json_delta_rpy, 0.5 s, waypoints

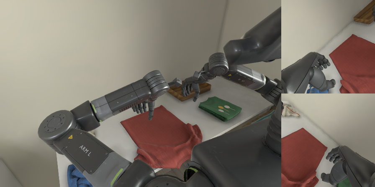R 485 -157 240, -1 0 -100, 98 22 -1, 45, tips 14 17 125, 21 77 125, 4 77 125, -13 78 122, -28 79 109. L 448 91 239, 0 0 -100, -100 -7 0, 44, tips 15 -17 125, 21 -77 125, 4 -77 126, -13 -78 122, -28 -79 109. Base. Camera -69 292 675, 81 -28 -51, -35 -93 -5

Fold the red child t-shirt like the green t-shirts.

{"right": {"position": {"x": 65.4, "y": -4.2, "z": 32.0}, "rotation": {"roll": -0.3, "pitch": -0.5, "yaw": -3.8}, "thumb": {"thumb_x": 0.1, "thumb_y": -0.2, "thumb_z": 0.0}, "index": {"index_x": 0.0, "index_y": 0.1, "index_z": 0.0}, "middle": {"middle_x": 0.0, "middle_y": 0.1, "middle_z": 0.0}, "ring": {"ring_x": 0.0, "ring_y": 0.2, "ring_z": 0.0}, "little": {"little_x": 0.1, "little_y": 0.2, "little_z": 0.0}}, "left": {"position": {"x": 61.4, "y": 23.9, "z": 32.5}, "rotation": {"roll": 0.0, "pitch": -0.2, "yaw": 4.2}, "grip": 0.47, "thumb": {"thumb_x": 0.1, "thumb_y": 0.2, "thumb_z": 0.0}, "index": {"index_x": 0.0, "index_y": -0.4, "index_z": 0.0}, "middle": {"middle_x": 0.0, "middle_y": -0.1, "middle_z": 0.0}, "ring": {"ring_x": 0.0, "ring_y": -0.2, "ring_z": 0.0}, "little": {"little_x": 0.1, "little_y": -0.2, "little_z": 0.0}}, "base": {"forward": -0.1, "left": 0.0, "turn_left": 0.0}}
